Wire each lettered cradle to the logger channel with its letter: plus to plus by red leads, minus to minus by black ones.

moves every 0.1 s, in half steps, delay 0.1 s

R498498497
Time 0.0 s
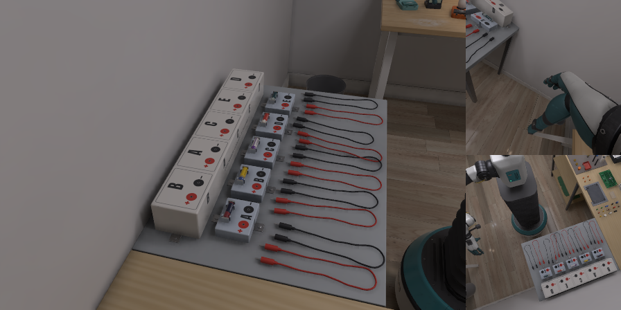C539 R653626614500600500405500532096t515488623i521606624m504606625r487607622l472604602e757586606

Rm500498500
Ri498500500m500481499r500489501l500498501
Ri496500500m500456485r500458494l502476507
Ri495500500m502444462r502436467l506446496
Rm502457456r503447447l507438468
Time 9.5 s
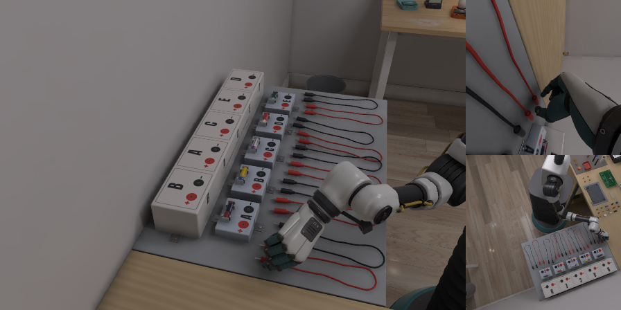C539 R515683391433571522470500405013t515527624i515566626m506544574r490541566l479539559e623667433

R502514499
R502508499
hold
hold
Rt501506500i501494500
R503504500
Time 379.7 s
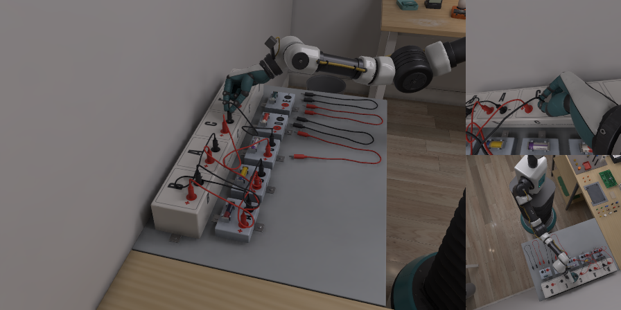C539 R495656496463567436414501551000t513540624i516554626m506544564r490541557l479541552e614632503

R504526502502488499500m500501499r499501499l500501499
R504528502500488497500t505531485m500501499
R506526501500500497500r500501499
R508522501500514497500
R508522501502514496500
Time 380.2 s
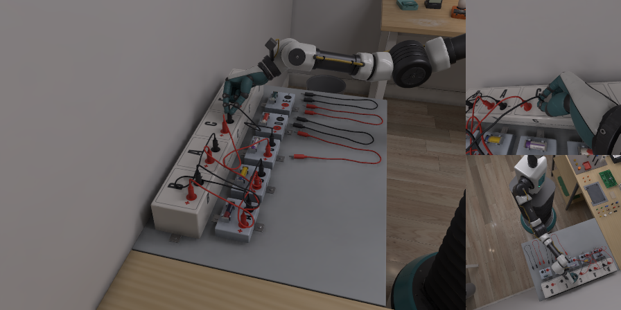C539 R495657496465566434412501547000t515540624i517554625m506545563r490542556l478542551e614632504

hold
hold
Rt499524487
hold
hold
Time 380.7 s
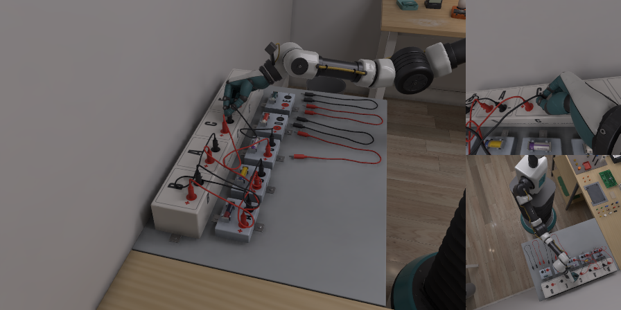C539 R494658494463566435414501551000t522547622i517552625m506545563r490543556l478542551e614633503

hold
Rt496522488i505473485
Rt495511494i503484492m500499503r500499502l500499501
Rt493492500i499502498m500499504r500499504l500499503
Rt493482502i499513500m500499510r500498506l500499506
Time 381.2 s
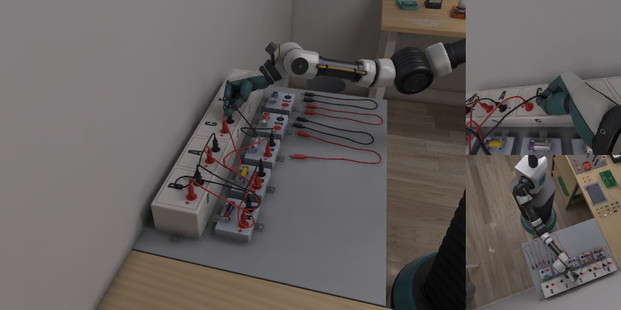C539 R494658494463566435414501551000t522545622i517553625m506544565r490542558l478541552e614633503

R511512515i498514500l501499505
Rt496488502i498516502
Ri499507501m500500502r500500502l500500502
Ri500501500m500500502r500500502l500500502
R504490492i500498500r500500502
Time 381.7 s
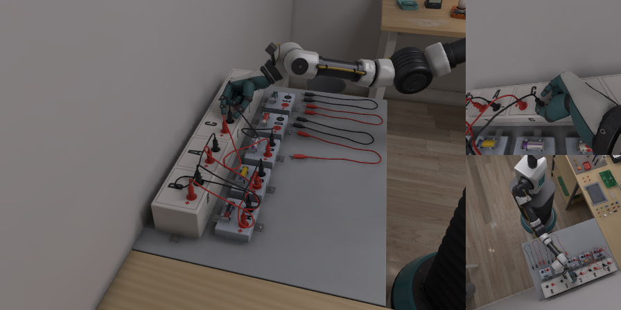C539 R495660497463567436414502551013t515528624i515568625m507544574r490541564l478540558e615634504

R503472493i500497500r500500502
R502460496r500500502
R503470500l501499501
hold
hold
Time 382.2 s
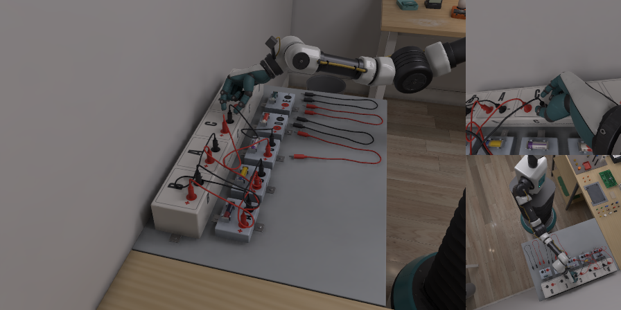C539 R495655496463567436414502551012t515528624i515566626m507544575r490540566l479539560e614633504

hold
R503494498t500499500i500501500
R506492498
R509492506
R514492517
R522484531
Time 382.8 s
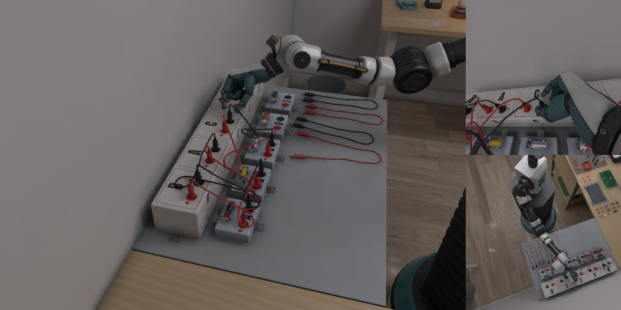C539 R496655498463567436414502551013t515527625i515566626m507544575r490540566l479539560e615634505

R528476542
R530460545
R529450543
R520462528
R510484507
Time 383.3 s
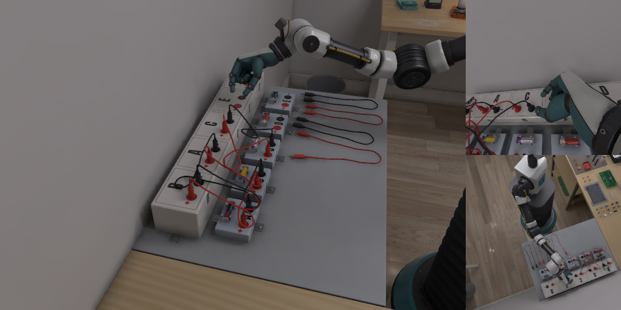C539 R502646508463567436414502551013t515527625i515567626m507544575r490540566l479539560e619636516

hold
hold
hold
R511496495509492506500
R519498489518484512500
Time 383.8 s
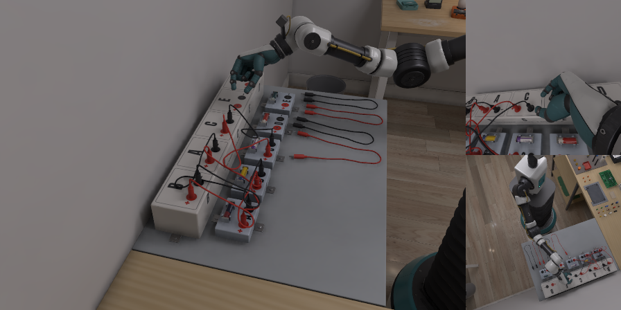C539 R503647508464568437413500550013t515527625i515567626m507544575r490540566l479539560e620637516

R528500480529472516500
R535502473538464519500
R539502469544460523500
R541502468543460526500
R541502471543458526500
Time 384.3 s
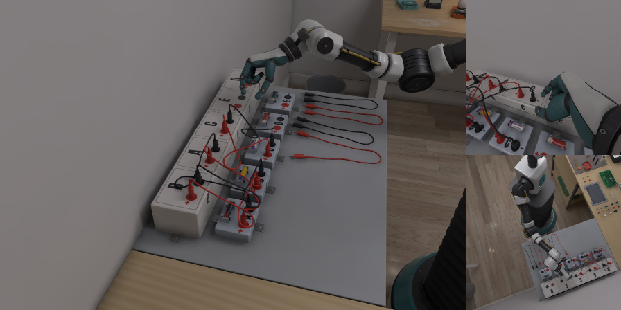C539 R512649501467582454406469512013t515527625i515567626m507544575r490540566l479539560e626644520

R542504470544458523500
R541506468544458523500
R541506468544458523500
R542506470544458523500
R542504470544460523500
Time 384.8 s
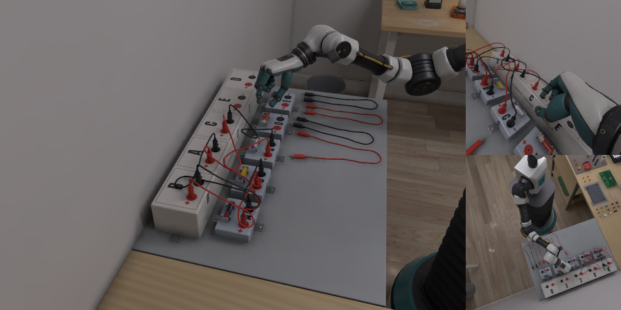C539 R522651494463589475418456463013t515527625i515567626m507544575r490540566l479539560e633648523

R542506470542460524500
R544510468544458523500
R545516470545458525500
R544520468545458525500
R544528468544458523500
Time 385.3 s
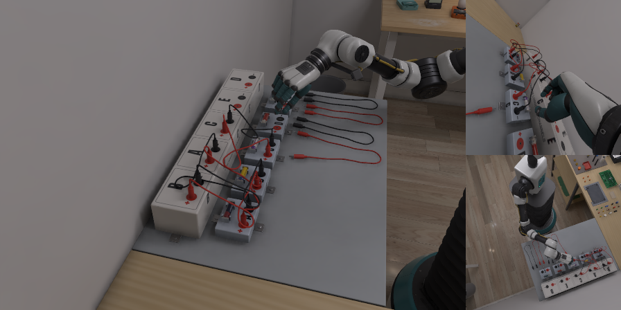C539 R531655488451587493445463425013t515527625i515567626m507544575r490540566l479539560e639653525

R542534470544458523500
R543544471544458523500
R542552472544460523500
R539558475540464521500
R534556478533468518500
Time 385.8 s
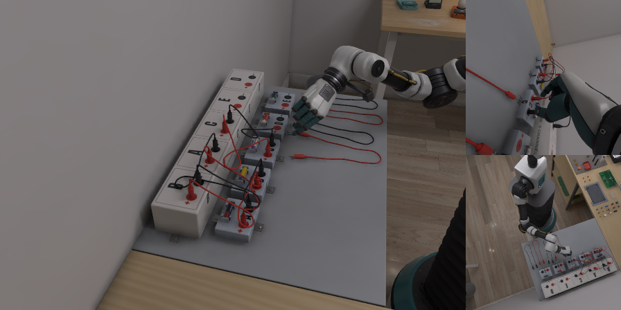C539 R542669481433574504485492401013t515527625i515567626m507544575r490540566l479539560e647660521

R524550485524478512500
R514540492513488508500
R506528495
R503516498
hold
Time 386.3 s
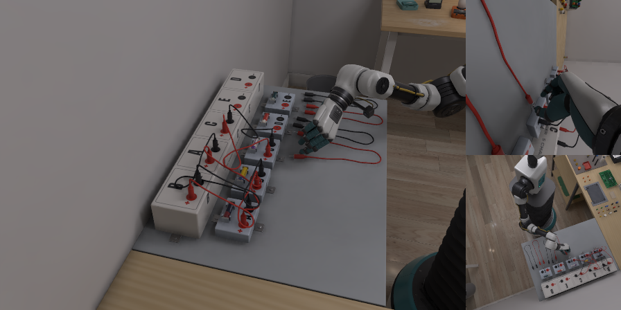C539 R544677479429570505493500400013t515527625i515567626m507544575r490540566l479539560e652663518

R503500500
hold
R502496499
hold
R500502497
R498514497502500499500
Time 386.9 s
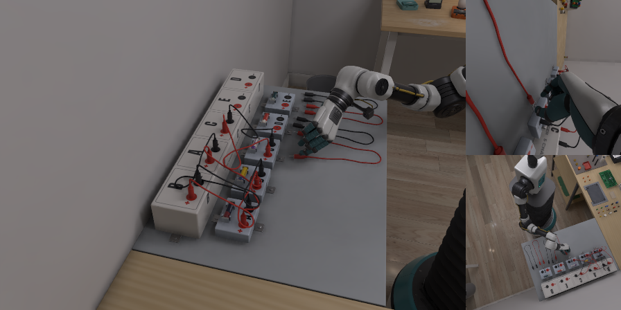C539 R544678479429570505493500400013t515527625i515567626m507544575r490540566l479539560e652664517

R496522498
R496522498
R499520498
R502516499
R504512499
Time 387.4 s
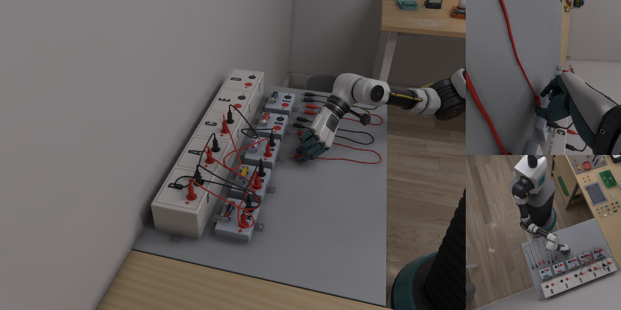C539 R543684479430571505493500400013t515527625i515567626m507544575r490540566l479539560e652664515

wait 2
Rt501500500
hold
Rt501506500i501495500
R502502499
Ri501494500
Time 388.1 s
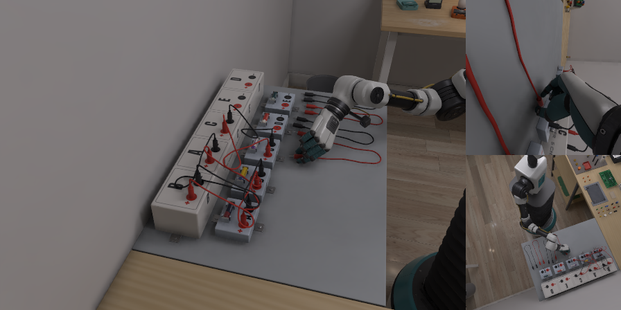C539 R543684479429571505493500400009t515530625i515565626m507544575r490540566l479539560e652665515

Rt501505500i501493500
R501504502t500505500i501493500
Rt500505500i501492499
Rt500505500i501490499
Rt500501500
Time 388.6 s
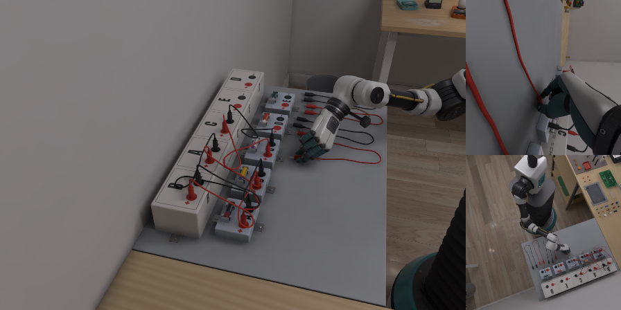C539 R543684479429570504493500400002t515536625i515561627m507544575r490540566l479539560e652665515

Rt501507498i502489497m500500499r500500499
Rt502514495i503484494m500500497r500500497l500500498
Rt503519492i504479491
Rt502518493m500500497r500500497l501500497
Rt502518493i504478491m500500497r500500497l501501497
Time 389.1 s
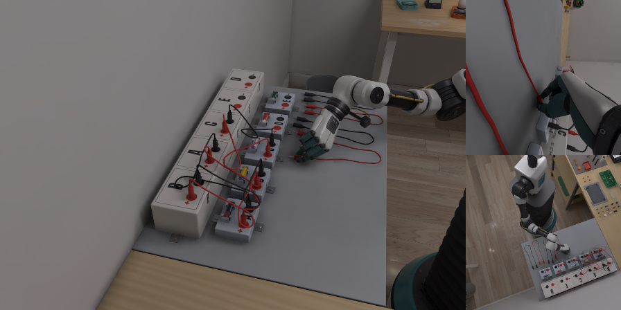C539 R543684479429570504493500400000t515538624i516559627m507544571r490540563l479539557e652664515

Rm500500497
Rm500500497r500500497l500500498
Ri504478492m500500497r500500497l500500498
hold
Rm500500497r500501497l500501498
hold
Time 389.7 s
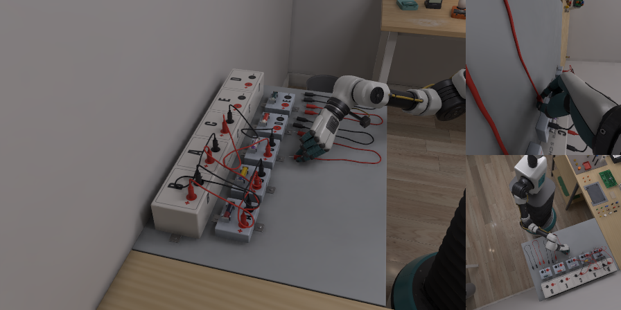C539 R543684479429570504493500400000t515538624i517559627m507544567r490540558l479540553e652664515

Rt502517494m500500497l500501498
hold
Rm500501498r499501499l500501499
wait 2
R504498502m500500499r500502499
R505488504500500497500
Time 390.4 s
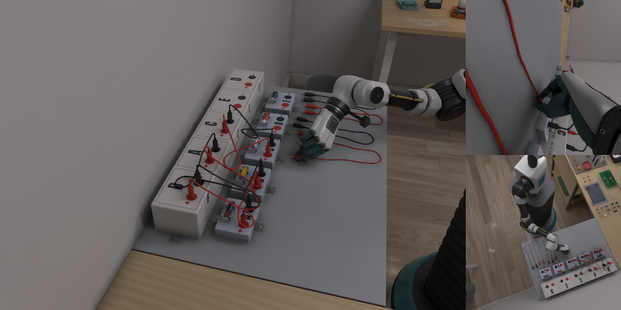C539 R543684479429571505493500400000t515537624i517559627m507545563r490543556l478542551e652664515

R505468506491502491500
R507450510479502485500t502515495i501481493
R511448519467502475500t502510497i500487495
R513460525457504467500t502509497i500489496
R511468529452510463500t502512497i502487496
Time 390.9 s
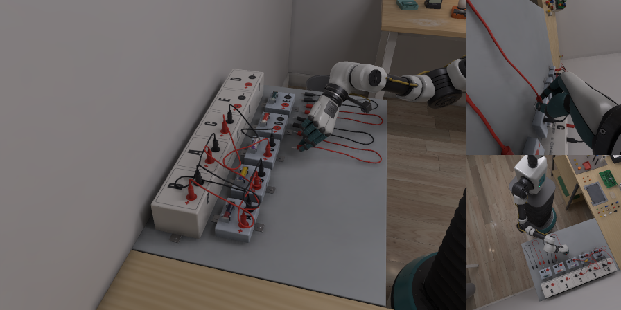C539 R545675482442581490489480403001t516536625i516558626m507545562r490543556l478542551e649657529

R508474529450514462500t501514495i502486495
R504478529453516462500t501513496i502488496
R499482533453518462500t501510497i502489497
R496486532456522463500m500500501
R495490533456526463500r500500501
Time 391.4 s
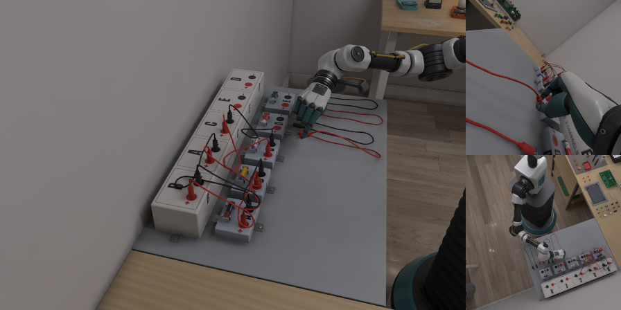C539 R546671490467586461463450422001t516536625i516559627m507545563r490543556l478542551e647646543

R493492532459528463500t500510497
R493494532462530464500
R492494530466532463500
R491494531468536462500
R489494533470538462500
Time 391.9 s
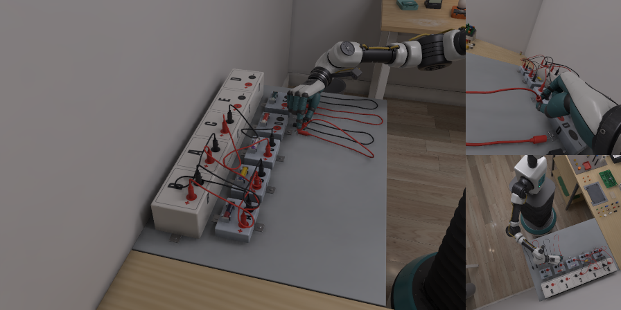C539 R544670499481576438424449460001t516536625i516558627m507545563r490543557l478542551e649642548

R489494533473540463500
R486494532476540463500
R484492529479540464500
R479494530483540463500
R477494529486540463500t501511497i502488496
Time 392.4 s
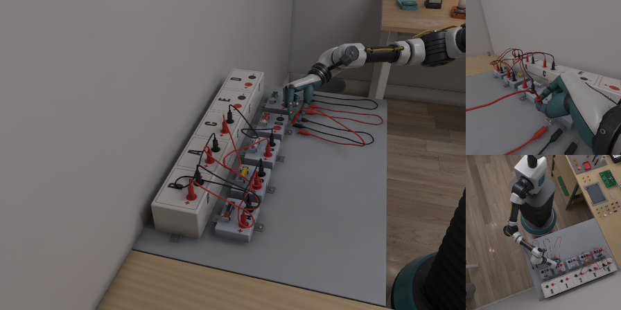C539 R539669506482570431404471496001t516536625i516558627m507545563r490543557l478542551e652642550

R471494528489542464500t501513496i502486495
R468494523492544464500t501515495i502485494r500500499
R466498505495534472500t501517494i502484494
R471502487498520484500t502519493i503482493m500500499
R480502482500508493500t502517494i503484494
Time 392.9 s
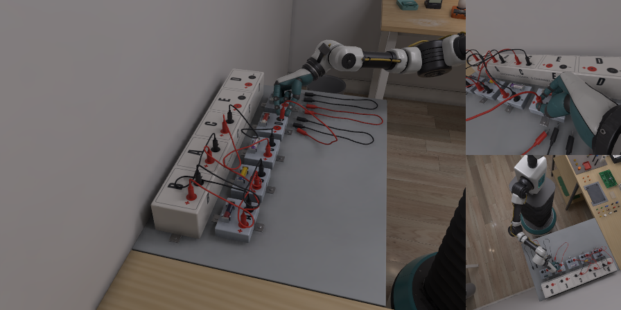C539 R531669510479570432404497527000t516536625i516558626m507545563r490543556l478542551e646647541

R489500485t501512497i502489497
R499498491t501510497i502490497
R502496496m500500501
hold
hold
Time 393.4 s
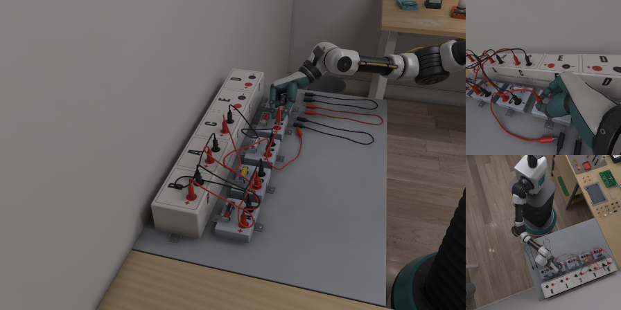C539 R529670508479571432404498527001t516536625i516558627m507545563r490543556l478542551e644648538

hold
hold
hold
hold
hold
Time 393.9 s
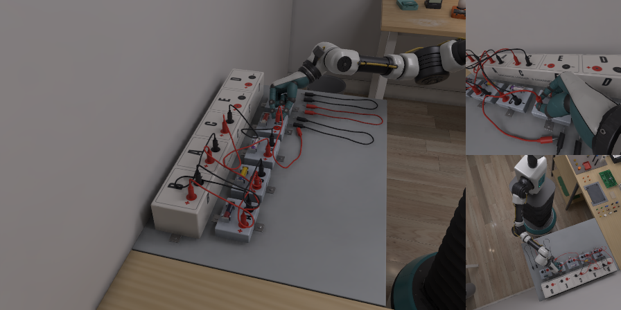C539 R529670508479571432404498527001t516536625i516558627m507545563r490543556l478542551e644648538

hold
hold
R503504500496500498500
R503510500495500496500
R501510502
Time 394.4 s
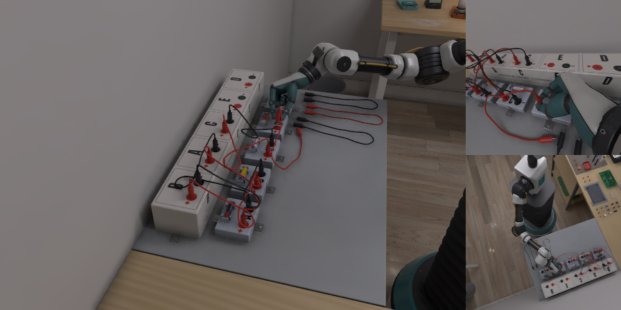C539 R529671508480569431404500528001t516536625i516558627m507545563r490543556l478542551e644648537

R502506499
R503504498
R504504499
hold
hold
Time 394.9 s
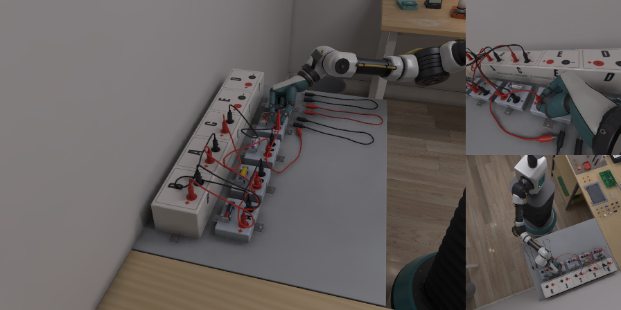C539 R529673508480569431404500527001t516536625i516558627m507545563r490543556l478542551e644649537

hold
hold
R505500496500516500500t501514496i501487496
R508502497500532500500t501514495
R510504493500538500500t501516495i502485495m500500499
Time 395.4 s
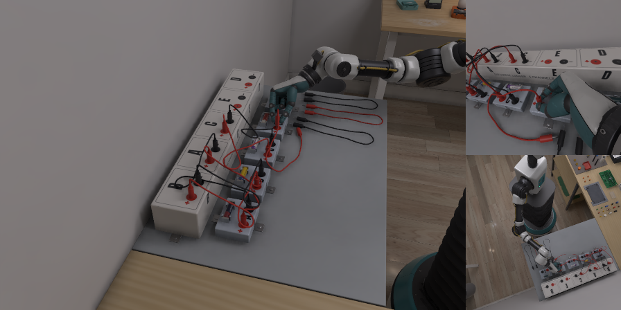C539 R530674509471569434409500541000t516537625i515559627m507545563r490543556l478542551e646651536

R508502494500538500500t501517494i503482494
R508502494500540500500t502519493i504479492
R506502495500536500500t501521492i504477491
R504502495500510500500t502524490i504475489
R499502498500480500500t502526489i503473488
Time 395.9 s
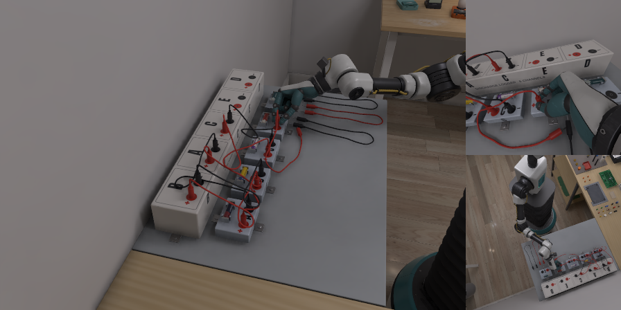C539 R530674508458569442419500559000t516537625i519558627m507545563r490543556l478542551e650658529

R495502504500464500500i501473487
R495504504499460498500t503525489
R497504502499460498500i505474488
R497500500500462500500
R500498500500476500500
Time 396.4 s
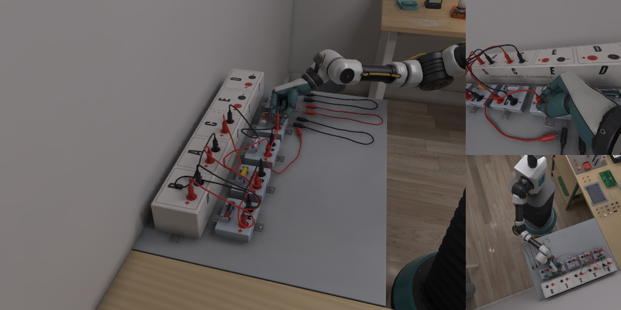C539 R529675508479569431404501530000t516537625i516558626m507545563r490543556l478542551e645650536

R502498499500490500500
hold
hold
Rt501519493i503480492
R502500499t500507498i501493498
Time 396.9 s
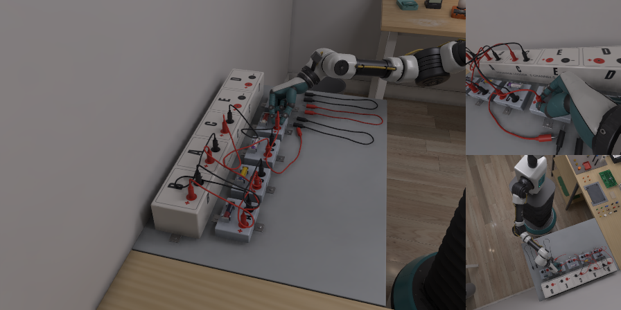C539 R529675508480569430404501528000t516537625i516558626m507545563r490543556l478542551e644649537

Rt500499500i500501500
R503498498t500497500i500503500
R503494498t500495500i500505500
R502486496t499491500i499508499m500499505r500498503l500499501
R501472494t499493500i499506499m500499504r500499503l501498505
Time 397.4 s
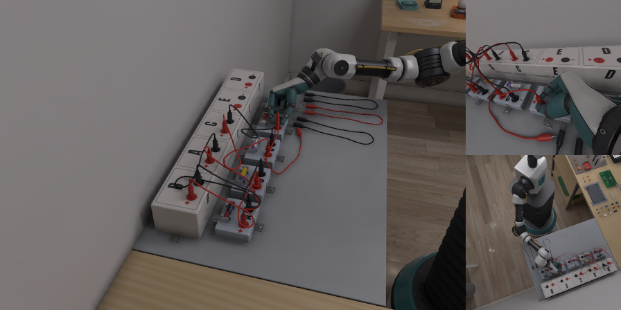C539 R529674508481569430404501528010t516530625i515565626m507544565r490542557l478541552e644649537

R500462493t499496500i499503499m500499508r500498507l500499504
R501470494m499500505r500499504l500499503
Ri500499500l500500502
Rm500500502r500500502
R503496500m500500502l501500502
Rm500500502r500500502
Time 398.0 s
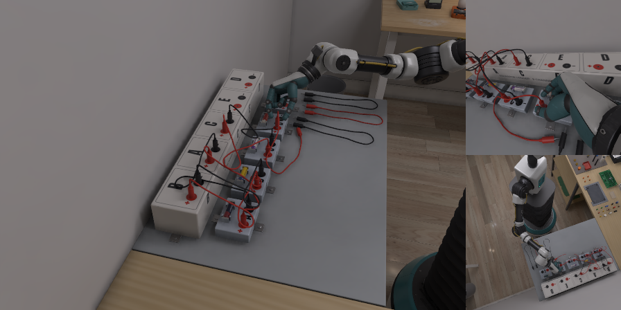C539 R529670508480569430404501528013t515527625i515567626m506544571r490541563l478540557e643648537

Rt500506500i501494500m500500503r500499503l501499503
R502496499
Rt500506500i501494500
Rt500506500i500494500
Rt500506500i500494500
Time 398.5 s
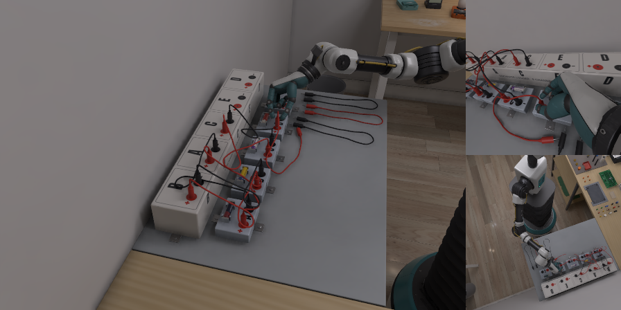C539 R529670508480569430404501528003t515533625i516560626m506543574r490540566l479539560e643648537

Rt500506500i501494500
Ri501493499
Rt500509497i501491497m500500499r500500499l500501499
R503500500t500509496i501491496m500500497r500500497l500500498
R503504500t500513496i502488496l500500497
